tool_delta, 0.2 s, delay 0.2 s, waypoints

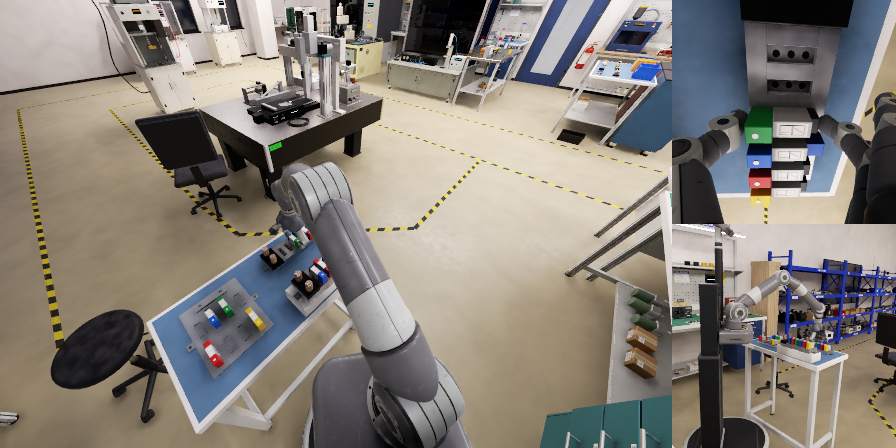R -184 755 640, -3 100 4, -73 -5 68, 74, tips 0 -50 175, 30 102 174, 0 47 178, -30 100 174. Base. Camera 809, 0 72 70, 100 0 0

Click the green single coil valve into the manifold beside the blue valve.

R503499479500501501522t500489500i500512491m500510500r500519488 B500500500
